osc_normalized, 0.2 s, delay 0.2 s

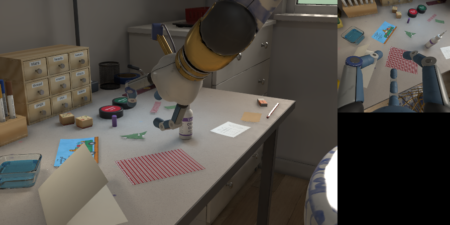R 105 -419 168, -31 -70 -64, -72 61 -32, 51, tips 0 -37 147, 28 16 147, -28 16 147. Camera 669 -46 379, -82 -48 -32, -51 86 0

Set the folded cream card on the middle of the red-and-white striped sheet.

[0.150, 0.023, -0.078, 0.016, -0.180, 0.107, 0.36, 0.000, -0.024, 0.017, 0.070, 0.047, 0.030, -0.070, 0.047, 0.030]
